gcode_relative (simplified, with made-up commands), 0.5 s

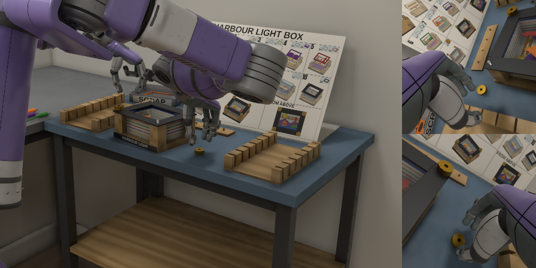R 498 -82 44, -1 -1 -100, 99 -15 0, 34, tips 15 22 124, 24 71 125, 6 71 125, -10 40 66. L 580 227 98, 0 0 -100, -68 73 0, 34, tips 16 -23 124, 24 -72 125, 6 -71 125, -10 -40 66. Base. Camera -526 -816 503, 77 55 -34, 59 -81 2

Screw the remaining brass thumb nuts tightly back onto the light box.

T1 G91 G1 X-0.6 Y0.1 Z-0.2 A0.0 B0.0 C0.0 S34.0
T2 G91 G1 X35.1 Y-38.9 Z-47.9 A-0.2 B0.3 C14.0 S34.0
